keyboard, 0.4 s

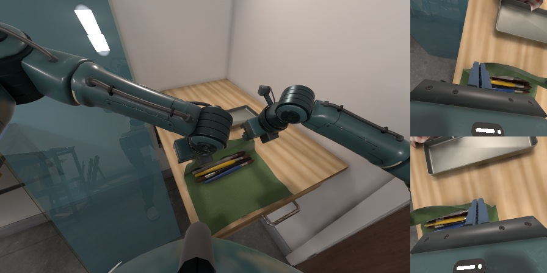R 137 347 388, -22 85 49, 91 0 41, 2. L -35 346 310, -22 84 49, 91 1 41, 2. Base. Head -2 42. Camera 1250, 0 67 74, 100 0 0

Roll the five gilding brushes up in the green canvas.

R> d2 r1 s2 i1 z2 L> s2 z3
